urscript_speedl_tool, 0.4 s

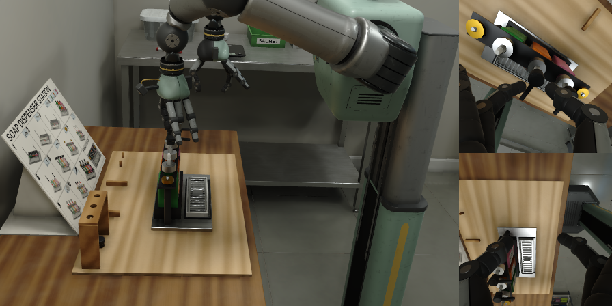R -25 502 1497, 0 100 0, 99 0 14, 59, tips 0 -39 145, 23 102 129, 0 37 147, -23 103 129. L -119 533 1250, 0 100 0, -52 0 86, 25, tips 0 22 144, 23 -92 138, 0 -20 146, -23 -89 139. Base. Camera 764, 3 43 90, 100 -6 0

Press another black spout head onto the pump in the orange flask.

speedl(in_tool([0.000, 0.000, 0.000, 0.00, 0.00, 0.00]), a=5) # right
rq_move(135) # right
set_thumb([0.000, 0.000, 0.000]) # right
set_index([0.000, 0.000, 0.000]) # right
set_middle([0.000, 0.000, 0.000]) # right
set_ring([0.000, 0.000, 0.000]) # right
speedl(in_tool([0.001, 0.000, -0.004, 0.00, 0.00, 0.00]), a=5) # left
rq_move(230) # left
set_thumb([0.000, -0.018, 0.000]) # left
set_index([0.000, 0.000, 0.000]) # left
set_middle([0.000, 0.019, 0.000]) # left
set_ring([0.000, 0.000, 0.000]) # left
set_base([0.000, 0.000, 0.000])
